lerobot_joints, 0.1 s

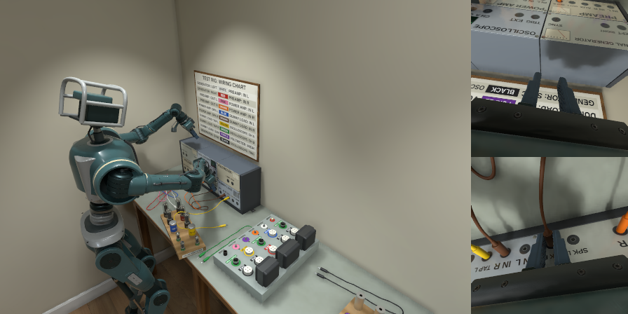R joints 71 -1 -93 62 56 -67 61, 562 62 863, 36 6 -93, -16 99 0, 14. L joints 66 43 -39 100 55 -102 37, 564 271 1129, 50 0 -87, -2 100 -1, 29. Torso joints 446. Base. Camera -38 -1251 1779, 45 78 -44, 86 -51 -2
{"right_j1.pos": 71.4, "right_j2.pos": -0.6, "right_j3.pos": -93.5, "right_j4.pos": 61.6, "right_j5.pos": 55.9, "right_j6.pos": -67.0, "right_j7.pos": 60.8, "right_grip.pos": 12, "left_j1.pos": 66.2, "left_j2.pos": 43.2, "left_j3.pos": -39.4, "left_j4.pos": 99.8, "left_j5.pos": 55.1, "left_j6.pos": -101.9, "left_j7.pos": 37.1, "left_grip.pos": 26, "t1.pos": 445.6, "forward.pos": 0.0, "left.pos": 0.0, "turn_left.pos": 0.0}

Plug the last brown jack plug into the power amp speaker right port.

{"right_j1.pos": 71.2, "right_j2.pos": -1.1, "right_j3.pos": -93.6, "right_j4.pos": 59.9, "right_j5.pos": 54.8, "right_j6.pos": -65.3, "right_j7.pos": 60.4, "right_grip.pos": 0, "left_j1.pos": 66.2, "left_j2.pos": 43.0, "left_j3.pos": -39.5, "left_j4.pos": 99.3, "left_j5.pos": 55.1, "left_j6.pos": -101.7, "left_j7.pos": 36.8, "left_grip.pos": 26, "t1.pos": 445.5, "forward.pos": -0.2, "left.pos": -0.1, "turn_left.pos": 0.0}
